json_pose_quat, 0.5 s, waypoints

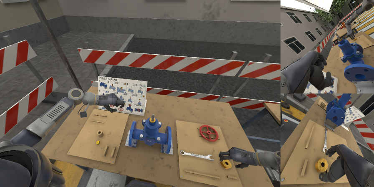R 363 -480 779, 0 0 -100, 35 94 0, 66, tips 15 6 124, 23 87 125, 7 87 125, -10 41 66, -21 39 60. L 478 201 998, 17 -42 -89, -33 83 -45, 13, tips 18 -27 107, 17 -67 107, 6 -43 74, -10 -40 66, -22 -39 59. Base. Camera 113 13 1515, 70 12 -70, 17 -99 0
{"right": {"position": [0.363, -0.480, 0.779], "rotation": [0.002, 0.177, 0.984, 0.001], "gripper": 0.066, "thumb": [0.015, 0.006, 0.124], "index": [0.023, 0.087, 0.125], "middle": [0.007, 0.087, 0.125], "ring": [-0.010, 0.041, 0.066], "little": [-0.021, 0.039, 0.060]}, "left": {"position": [0.478, 0.201, 0.998], "rotation": [0.043, -0.181, 0.955, -0.229], "gripper": 0.013, "thumb": [0.018, -0.027, 0.107], "index": [0.017, -0.067, 0.107], "middle": [0.006, -0.043, 0.074], "ring": [-0.010, -0.040, 0.066], "little": [-0.022, -0.039, 0.059]}, "base": [0.000, 0.000, 0.000]}

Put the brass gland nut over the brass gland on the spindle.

{"right": {"position": [0.363, -0.480, 0.752], "middle": [0.007, 0.088, 0.125], "little": [-0.021, 0.039, 0.059]}, "left": {"position": [0.479, 0.201, 0.998], "ring": [-0.010, -0.040, 0.065]}}
